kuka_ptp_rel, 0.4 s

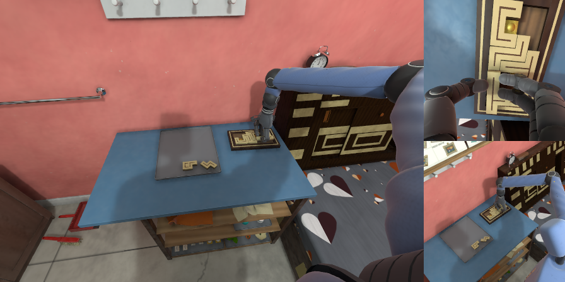R joints 95 52 -110 86 -73 4 130, 818 -472 53, 0 1 -100, 100 -10 0, 17, tips 0 -22 159, 15 17 160, -15 18 160. Torso joints 691. Base. Camera 138 -26 732, 72 -16 -68, -22 -98 0

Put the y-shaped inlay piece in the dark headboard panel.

PTP_REL {A1 -0.25, A2 0.28, A3 0.29, A4 -0.11, A5 -0.05, A6 -0.05, A7 1.53}
GRIP(2.4)
